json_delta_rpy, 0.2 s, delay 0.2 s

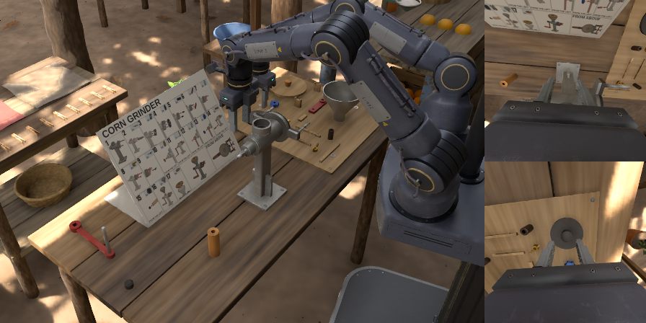R 651 -231 885, -1 2 -100, 96 -27 -1, 42. L 568 107 1042, 0 0 -100, -25 -97 0, 43. Base. Camera 93 1148 1856, 32 -70 -64, -91 -41 -1

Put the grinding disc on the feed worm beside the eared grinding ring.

{}
